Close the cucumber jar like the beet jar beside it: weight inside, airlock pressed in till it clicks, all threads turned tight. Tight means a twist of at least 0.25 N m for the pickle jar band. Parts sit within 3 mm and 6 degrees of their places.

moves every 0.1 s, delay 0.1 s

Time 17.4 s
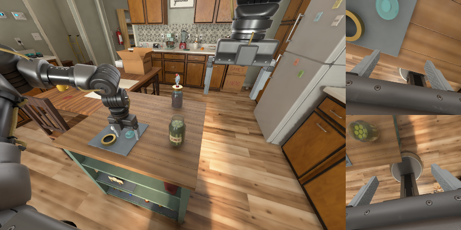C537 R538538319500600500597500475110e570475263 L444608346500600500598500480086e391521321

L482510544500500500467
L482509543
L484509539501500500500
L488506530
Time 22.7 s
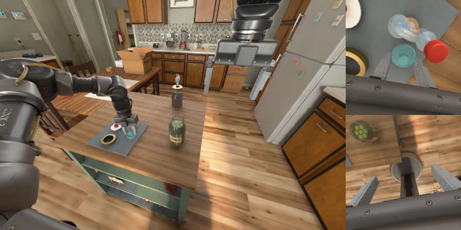C537 R538538319500600500597500475110e570475262 L438626367500600500600500495046e397532328

hold
hold
L500499499500500500460
L500499499500500500460
L500499500500500500460
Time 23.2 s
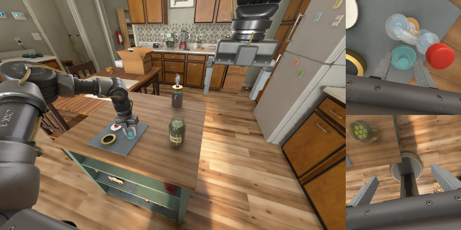C537 R538538319500600500597500475110e570475263 L438627367500600500600500495046e397533329

L500500500500500500468
hold
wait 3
L500492500
L502483500e502487497
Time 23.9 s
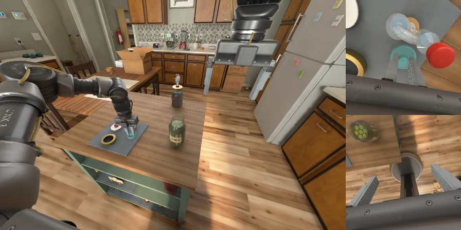C537 R538538319500600500597500475110e570475263 L438627367500600500600500495021e397533328

L508470498501499500500
L517462495501497500500
L531459492500495500500
L541463490500494500500
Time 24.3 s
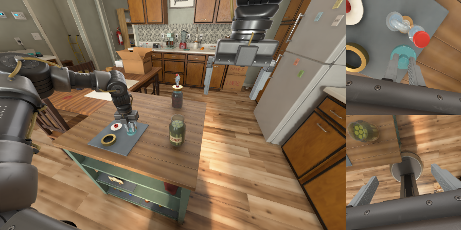C537 R538538319500600500597500475110e571475262 L441617366500600501600500497021e398527327

L548466489500493501500
L548467489500492500500e535476502
L549466488499492500500e539469498
L548466487499492500500e539470496
